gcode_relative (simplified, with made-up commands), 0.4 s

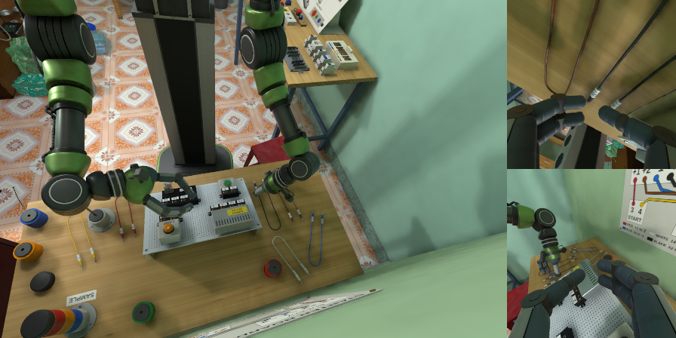R 501 53 248, 25 91 -34, 96 -26 0, 16, tips 0 -17 145, 12 16 146, -12 16 146. L 349 305 27, -42 -5 -90, 56 -80 -22, 15, tips 0 17 130, 12 -15 131, -12 -15 131. Base. Camera 733 119 801, -49 16 -86, 9 99 13

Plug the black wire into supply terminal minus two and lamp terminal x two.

T1 G91 G1 X0.0 Y0.0 Z0.0 A0.0 B0.0 C0.0 S15.9
T2 G91 G1 X0.1 Y0.9 Z-4.7 A0.0 B0.1 C0.5 S15.8
